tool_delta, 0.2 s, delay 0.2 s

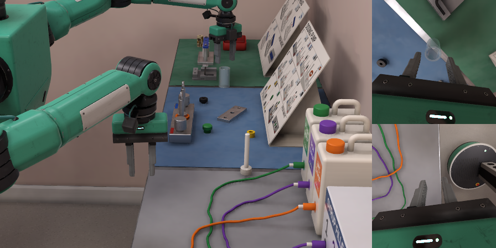R -96 604 1149, 0 100 1, -100 0 -5, 31. L 135 656 2090, 0 100 0, 83 0 56, 52. Base. Camera 760, 0 40 92, 100 0 0

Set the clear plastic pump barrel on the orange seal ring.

R500500500500500500500 L497498523 B500500500
